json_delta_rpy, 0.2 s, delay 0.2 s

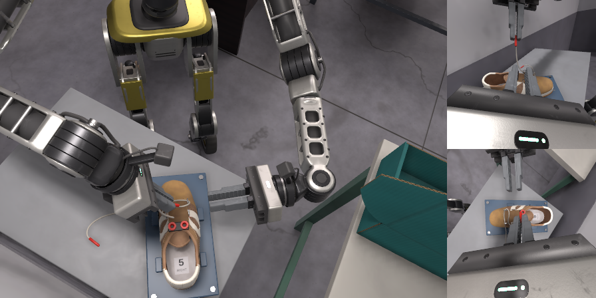R 559 -67 1052, 20 47 -86, 96 8 27, 5. L 559 25 1000, -6 -99 -9, -92 9 -38, 16. Base. Camera 728 -59 1647, -38 18 -91, 22 97 9

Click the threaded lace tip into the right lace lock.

{"right": {"position": {"x": 1.2, "y": -8.4, "z": -5.2}, "rotation": {"roll": -7.3, "pitch": 1.0, "yaw": 1.3}, "grip": 0.00}, "left": {"position": {"x": -0.8, "y": 1.6, "z": -13.2}, "rotation": {"roll": 1.7, "pitch": -1.2, "yaw": 0.9}}}
